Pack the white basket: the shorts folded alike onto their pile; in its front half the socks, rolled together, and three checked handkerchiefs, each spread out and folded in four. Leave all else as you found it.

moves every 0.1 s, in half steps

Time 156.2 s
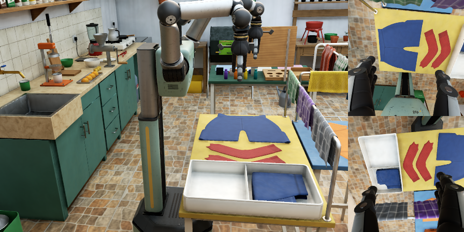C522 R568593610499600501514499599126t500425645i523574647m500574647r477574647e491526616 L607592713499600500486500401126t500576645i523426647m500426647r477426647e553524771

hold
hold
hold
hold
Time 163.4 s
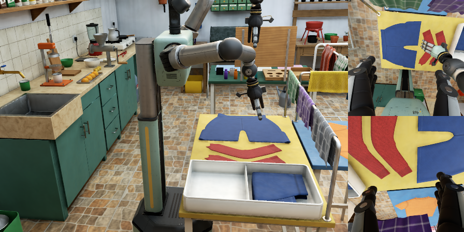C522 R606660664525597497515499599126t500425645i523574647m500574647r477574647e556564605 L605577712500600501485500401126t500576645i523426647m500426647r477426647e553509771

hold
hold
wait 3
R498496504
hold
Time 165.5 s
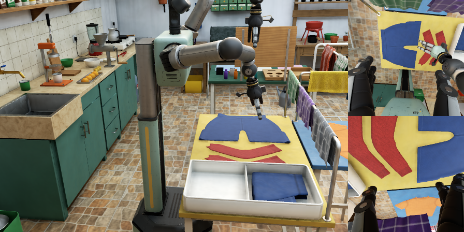C522 R605660664525597497515499599126t500424645i523600631m500574647r477600631e556564605 L605577712500600501485500401126t500576645i523420644m500426647r477420644e553509771

Li500481489r500481489
Ri500502498r500502498 Li500481487r500481487
Li500489492r500489492
Li500492494r500492494
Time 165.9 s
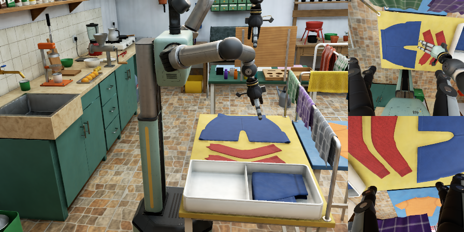C522 R605660664525597497515499599126t500424645i523600632m500574647r477600632e556564605 L605577712500600501485500401126t500576645i523399631m500426647r477399631e553509771

hold
Rt500501500 Lt500499500m500501500
R501500504t500504500m500496500 L501514517t500496500m500504500
R505500509t500507500m500493500 L504536537499500498500t500492500m500508500
R507502512497500500500t500510500m500490500 L507550551499500496500t500490500m500510500
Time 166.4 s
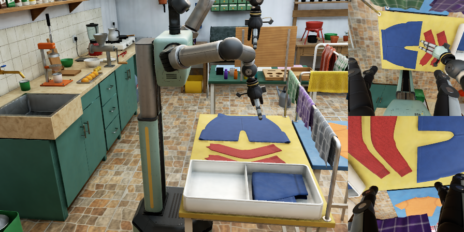C522 R606660664525597497515499599124t500428645i523600632m500570647r477600632e557564606 L606581715500600501485501401124t500572645i523399630m500430647r477399630e555510776

R508504514t500511500m500490500 L510550554t500489500m500510500
R510506512t500509500m500489500 L510552551500500497500t500491500m500510500
R510506510t500508499m500489499 L508550545499500496500t500492500m500511500
R509508508t500506499m500489499 L507550541t500494500m500511500
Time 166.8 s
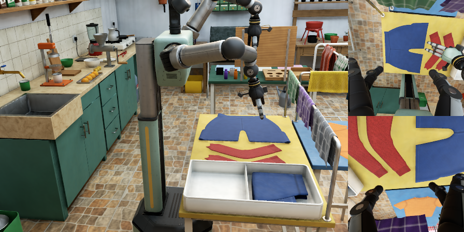C522 R609661667525597496515501599099t500439646i523600632m500557647r477600632e560565609 L609593726503600500485500401100t500561646i523399630m500443647r477399630e560514789

R512508508t500506500m500489500 L510552541499500496500t500494500m500511500
R513508510t500506500m500489500 L511552542t500494499m500511500
R513510510t500508500m500489500 L511552542500500497500t500493499m500511500
R515512509t500509500m500489500 L513552541499500496500t500492499m500511500
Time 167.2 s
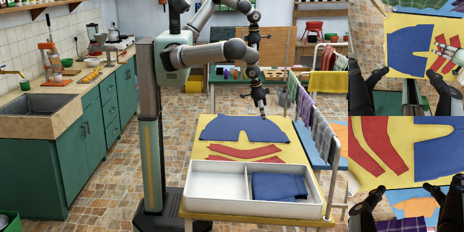C522 R612663669525597496515500599083t500445645i523600632m500545646r477600632e562566612 L611603734505600500485500401083t500555645i523399630m500455647r477399630e564519798

R515512509t500509500m500488500 L512552537t500491500m500512500
R515512509t500509499m500488500 L510554535500500497500t500491500m500512500
R515512509t500509500m500489500 L510554535499500496500t500491500m500511500
R515514509t500509500m500495500 L512552534499500496500t500491500m500505500e525538531
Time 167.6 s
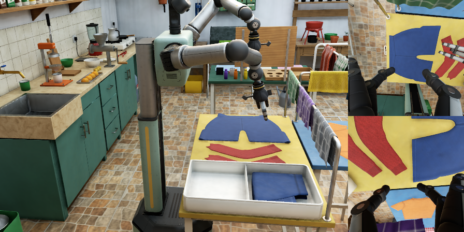C522 R616667671525597496515500599057t500455645i523600632m500530647r477600632e565568615 L615617743508600499485500401058t500545645i523399630m500470647r477399630e568525806

R518516509t500509500m500496500 L513554533t500491500m500504500e527542527
R518516509t500510500 L514554530499500496500t500490500e523538522
R518516509t500511500 L513554528t500489500e526546526
R518516509t500505499m500491498 L511554527499500496500t500495499i500499499m500509498r500499499e526548526
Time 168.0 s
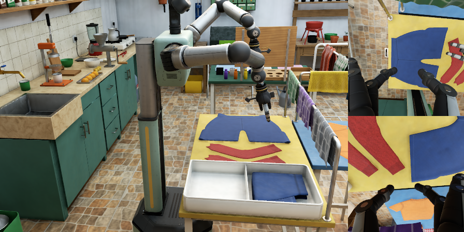C522 R620671673525597496515500599043t500466645i523600632m500527646r477600632e568571618 L619629750510599498485500401044t500534645i523399630m500473647r477399630e573534812

R518516509t500501500m500500501 L511554527t500499500m500500499
R519516508t500502500m500501500 L513556526499500496500t500498500m500499500e522546518
R519518508t500503500m500499500 L513556523t500497500i500498498m500495501r500498498e523554520
R520518509t500504500m500502500 L513556523499500496500t500496500m500498501
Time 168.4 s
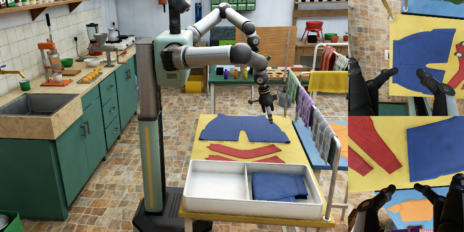C522 R625675675525597496515500599038t500469645i523599632m500525646r477600632e570574622 L622642756512599498485499401040t500531645i523399631m500474646r477399631e577544818

R521518507 L513556523501498494500
R519516508499498498500r500504496 L512554518i500497497r500497497e518544509
R519518508i500504496 L513556516500500497500e518554513
R522520508r500503497 L513558516499500496500
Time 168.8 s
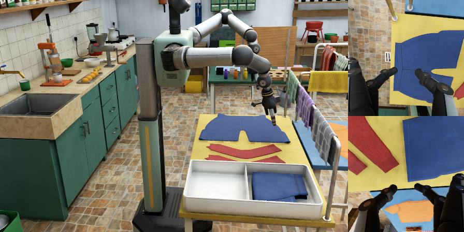C522 R630679677526597495514501599037t500471645i523600632m500526646r477600632e573577626 L625654760515599498485500401038t500529645i523399631m500473647r477399631e580554821

R522520508i500503497 L513558516499500496500
R521520507 L514556514
R522520508r500503498 L514558512e515550503
R523524507i500503498 L515558509e516554500
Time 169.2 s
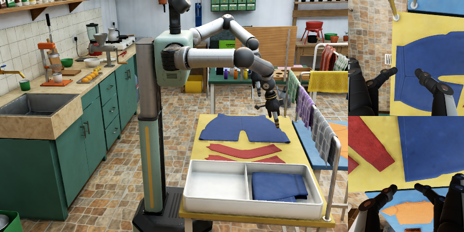C522 R634684679526597495514501599037t500471645i523599632m500526646r477599632e575580631 L629666763517599497485500401038t500529645i523399631m500473647r477399631e583563822

R525526508r500504496 L516558510e513550500
R526526507i500504496r500502498 L518558509e513554497
R527528509i500502498 L518558509e514552492
R529530507 L516558507
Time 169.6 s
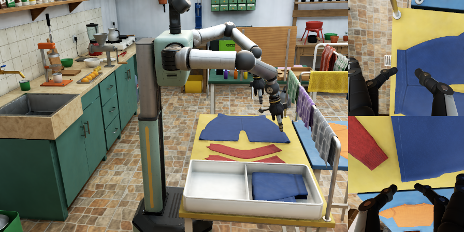C522 R641690681526597495514501599037t500472645i523602630m500526646r477602629e577585637 L633680765516599497485500401038t500529645i523399631m500473647r477399631e586575822

R529532505 L518558506
R531532506 L519560505
R529532507 L520560502
R519522505 L513542500
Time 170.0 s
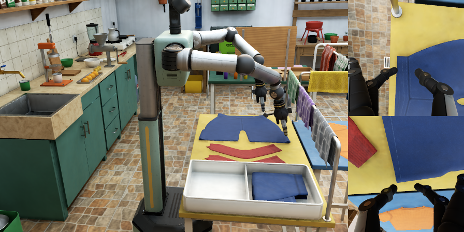C522 R649698683525597496514501599037t500472645i523603629m500526646r477603629e579592645 L638695767516599497485500401038t500529645i523399631m500473647r477399631e588583818

R506508501
L497498500
L496496498
hold
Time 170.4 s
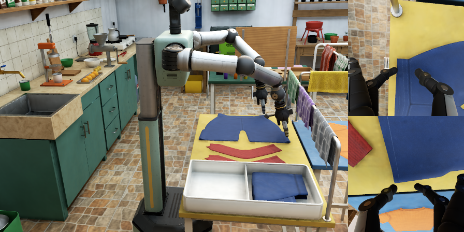C522 R650700683526597496514501599037t500472645i523603629m500526646r477603629e579593646 L639697767517599497485500401038t500529645i523399631m500473647r477399631e589584818

hold
R499500498
R499500496
L496496498
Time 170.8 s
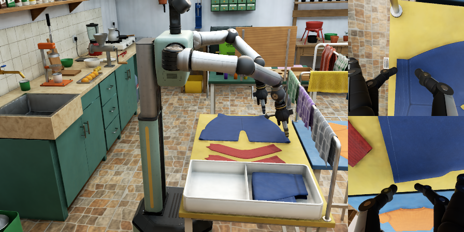C522 R650700683526597496514501599037t500472645i523603629m500526646r477603629e579593646 L639697767517599497485500401038t500529645i523399631m500473647r477399631e589584818

R496498495
hold
hold
R500506500 L499508496
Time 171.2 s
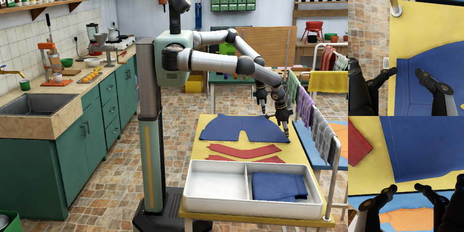C522 R650700683526597496514501599037t500472645i523603629m500526646r477603629e579593646 L639697767517599497485500401038t500529645i523399631m500473647r477399631e589584818

R500514500 L499520493502500499500
R500518500 L499524493
R502516499 L499522493
R503514500502500499500 L499522493
